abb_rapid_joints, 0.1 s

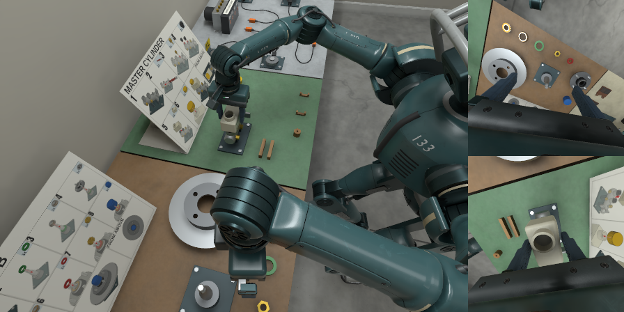R joints 107 26 -99 69 -75 95 -33, 558 -161 933, 0 0 -100, 97 -25 0, 59. L joints 139 34 -124 61 -54 107 -160, 507 305 1110, 0 0 -100, 0 100 0, 110. Torso joints 253. Base. Camera 501 428 1593, 6 -55 -83, -100 -2 -6
T_ROB_R: MoveAbsJ [107.4,26.2,-98.8,69.3,-75.1,94.6,-32.9], vmax, fine, tool0;
T_ROB_R: g_MoveTo 59.1;
T_ROB_L: MoveAbsJ [138.8,33.7,-124.2,60.7,-54.4,106.5,-160.0], vmax, fine, tool0;
T_ROB_L: g_MoveTo 110.0;
Set_torso [253.3];
Set_base [0.0,0.0,0.0];

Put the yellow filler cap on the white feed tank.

T_ROB_R: MoveAbsJ [107.8,26.0,-98.6,68.9,-74.9,95.2,-32.9], vmax, fine, tool0;
T_ROB_R: g_MoveTo 64.1;
T_ROB_L: MoveAbsJ [138.8,33.8,-124.2,60.8,-54.4,106.5,-159.9], vmax, fine, tool0;
